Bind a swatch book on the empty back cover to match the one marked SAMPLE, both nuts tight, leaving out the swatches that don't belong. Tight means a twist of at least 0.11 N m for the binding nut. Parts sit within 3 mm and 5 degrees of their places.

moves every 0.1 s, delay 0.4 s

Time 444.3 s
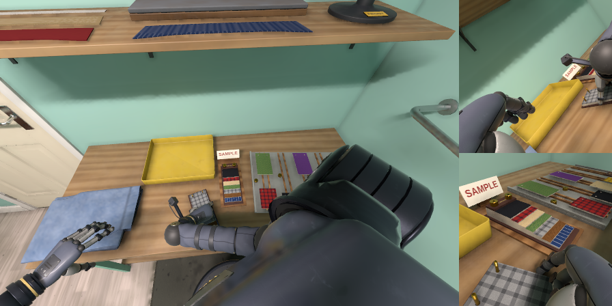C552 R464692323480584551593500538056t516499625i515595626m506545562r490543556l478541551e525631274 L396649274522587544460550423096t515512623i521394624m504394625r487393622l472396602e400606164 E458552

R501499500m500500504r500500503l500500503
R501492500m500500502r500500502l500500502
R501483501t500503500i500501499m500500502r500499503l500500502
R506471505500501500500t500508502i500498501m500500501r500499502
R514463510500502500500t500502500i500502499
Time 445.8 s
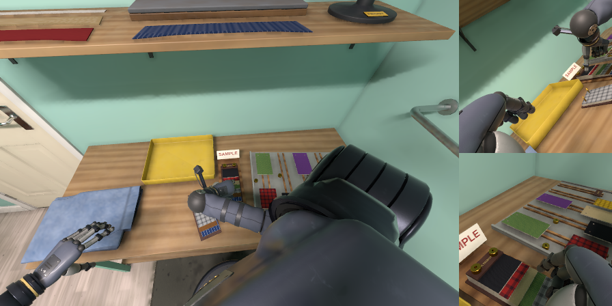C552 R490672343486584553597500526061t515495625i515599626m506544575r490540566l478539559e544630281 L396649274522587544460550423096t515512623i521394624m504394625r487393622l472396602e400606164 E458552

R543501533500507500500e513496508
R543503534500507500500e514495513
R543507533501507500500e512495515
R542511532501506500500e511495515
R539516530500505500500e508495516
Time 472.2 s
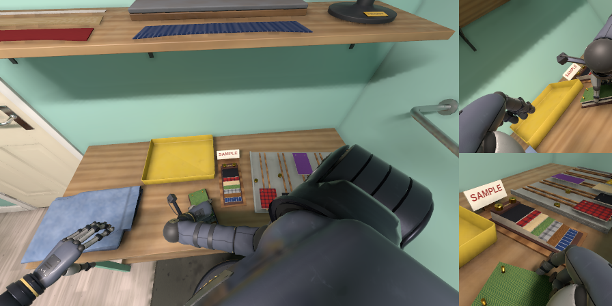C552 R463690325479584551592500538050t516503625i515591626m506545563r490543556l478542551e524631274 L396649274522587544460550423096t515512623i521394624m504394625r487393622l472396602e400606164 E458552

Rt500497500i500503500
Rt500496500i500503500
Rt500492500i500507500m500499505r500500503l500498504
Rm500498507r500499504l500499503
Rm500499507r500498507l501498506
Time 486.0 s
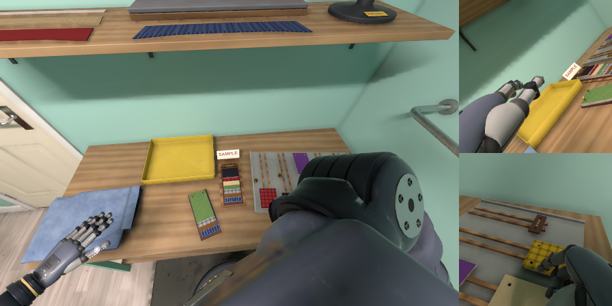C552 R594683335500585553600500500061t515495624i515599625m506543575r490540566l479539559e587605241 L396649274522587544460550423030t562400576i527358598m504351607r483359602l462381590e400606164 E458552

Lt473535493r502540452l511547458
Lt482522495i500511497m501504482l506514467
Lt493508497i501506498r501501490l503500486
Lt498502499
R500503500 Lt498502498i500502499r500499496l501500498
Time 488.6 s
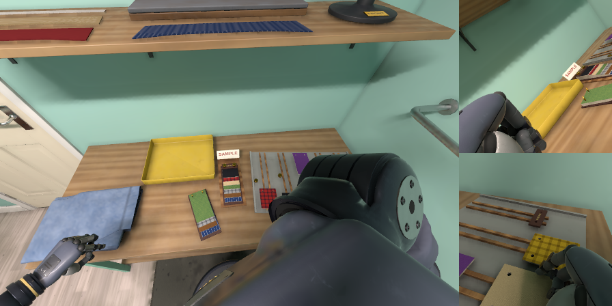C552 R592686335500585553600500500050t515502625i515591626m507543569r490540561l479539556e584607241 L395649274522587544460549423000t521456580i518452625m506456575r490460566l478462560e400606163 E458552

R444494494500495500500e501507515
R445494494500495500500e503508521
R445494494500495501500m500501499r500501499l500501499e498511522
R445494494500495501500e490514520
R444494494500495500500e486516521
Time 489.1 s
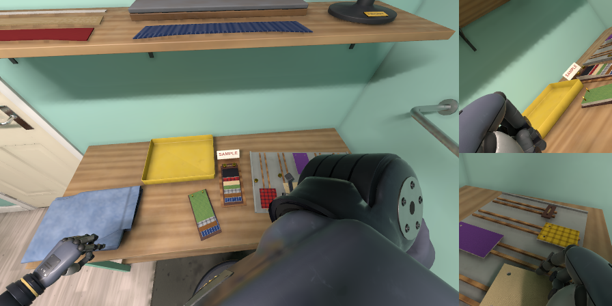C552 R567679332496585553600500508050t516502625i515591626m507544565r490541558l479540553e579610238 L396649274522587544460550423000t521456580i518452625m506456575r490460566l478462560e400606164 E458552

R444494494500495500500t502527499i501475499r499501499e479518517
R445495494500494500500e472519510
R445495493500494500500e468518506
R445495493500494500500
R444496494500495501500
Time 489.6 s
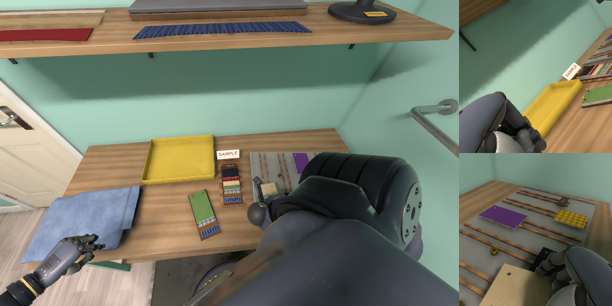C552 R537675328491585552599500517051t516502625i515591626m507544563r490542557l478541551e575617249 L395649274522587544460550423000t521456580i518452625m506456575r490460566l478462560e400606164 E458552

R444499494500495501500
R444500493500495500500e459511507
R445504493500495500500e459509509
R445509494500495501500e463508518
R447516494499495501500e467507530
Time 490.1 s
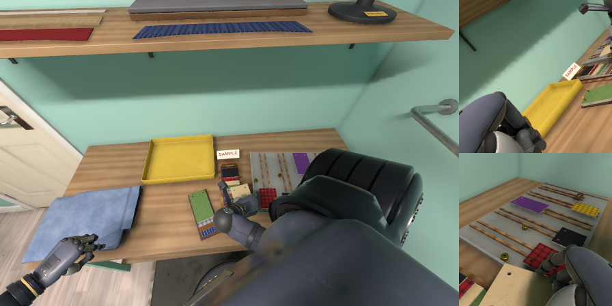C552 R507673325486585552596500527051t517502625i515591626m507544563r490543556l478541551e557626253 L396649274522587544460550423000t521456580i518452625m506456575r490460566l478462560e400606164 E458552

R452521494499496500500e468504531
R463520496500497500500e473501525
R475516497500497501500e482500520
R488509498e492500513
R497503499499499500500
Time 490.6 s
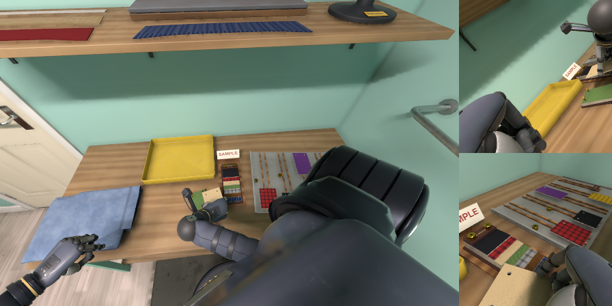C552 R477676321481584550594500535051t517502625i515591626m507544563r490543556l478541551e537631262 L396649274522587544460550423000t521456580i518452625m506456575r490460566l478462560e400606164 E458552

hold
hold
R499501503
R497502507
R495503513
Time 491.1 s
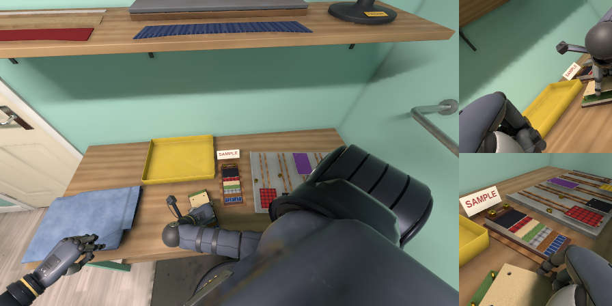C552 R465683320480584550592500538051t517502625i515591626m507544563r490543556l478541551e528631270 L396649274522587544460550423000t521456580i518452625m506456575r490460566l478462560e400606164 E458552

R494503516
R495502515
R496502510
R498502504
R499503501
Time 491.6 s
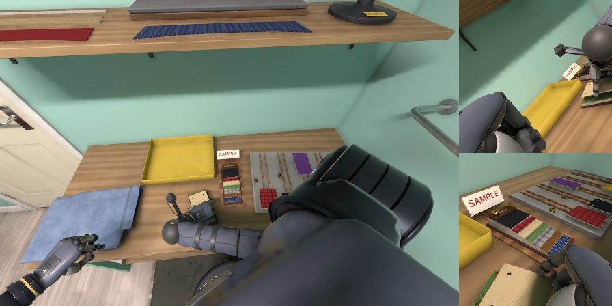C552 R464684323480585549592500539051t517502625i515591626m507544563r490543556l478541551e526631272 L396649274522587544460550423000t521456580i518452625m506456575r490460566l478462560e400606164 E458552

R500504500
R500504500
R500504500
R501504500
hold
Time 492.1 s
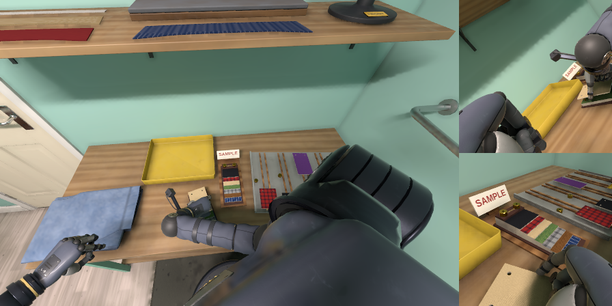C552 R462685327480585549592500539051t517502625i515591626m507544563r490543556l478541551e524631274 L396649274522587544460550423000t521456580i518452625m506456575r490460566l478462560e400606164 E458552

hold
hold
R500502500
R500505500
hold
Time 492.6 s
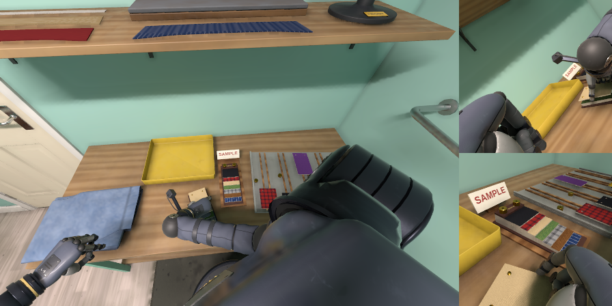C552 R462687327480585549592500539051t517502625i515591626m507544563r490543556l478541551e523631274 L396649274522587544460550423000t521456580i518452625m506456575r490460566l478462560e400606164 E458552

hold
Rt500527499
hold
R500501500
R500504500e500500505
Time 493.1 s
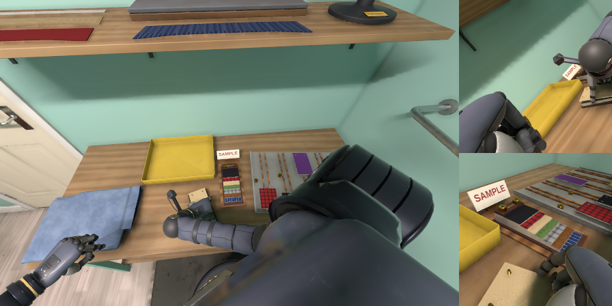C552 R462689327480585549592500539051t517502625i515591626m507544563r490543556l478541551e523631274 L396649274522587544460550423000t521456580i518452625m506456575r490460566l478462560e400606164 E458552

R500507500t500521500i501481500e500500507
Rt500507501i500494501e500500505
R500502500t500499500i500501500
Rt500498500i500502500
Rt500497500i500503500
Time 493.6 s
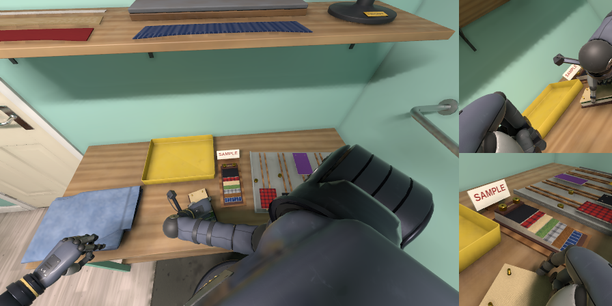C552 R462689327479585549592500539051t516502625i515591626m507544563r490543556l478541551e523631275 L396649274522587544460550423000t521456580i518452625m506456575r490460566l478462560e400606164 E458552

Rt500496500i500504500
Rt499493499i500507499m500499505r500500503l500499501
Ri500506499m500500506r500499504l501498505
Rm500500506r500498507l500499504
Rm500500506r500499504l500499503
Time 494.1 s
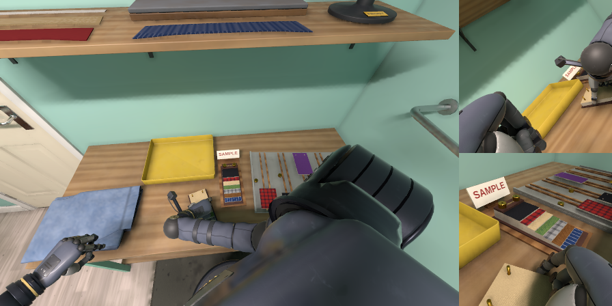C552 R462691327480585549592500539056t516498625i515595626m507544563r490543556l478541551e523631276 L396649274522587544460550423000t521456580i518452625m506456575r490460566l478462560e400606164 E458552

Rt500499500i501501500m500499505r500501503l500500502
Rr500500502
Rr500500502l501500502
hold
Rr500500501l501500502
